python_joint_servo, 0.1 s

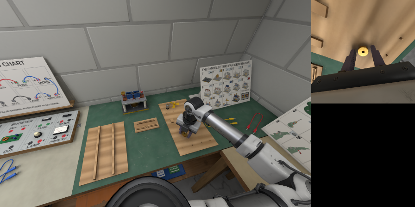R joints 96 85 -93 122 -95 90 -109, 576 -231 17, 0 0 -100, -69 -72 0, 40. Torso joints 660. Base. Camera 251 -13 590, 72 -11 -69, -15 -99 0
arm.servo_j([1.671, 1.492, -1.622, 2.134, -1.664, 1.572, -1.911])
arm.gripper.move(0.040)
torso.move(0.660)
base.move(0.000, 0.000, 0.000)

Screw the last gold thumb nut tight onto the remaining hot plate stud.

arm.gripper.move(0.016)
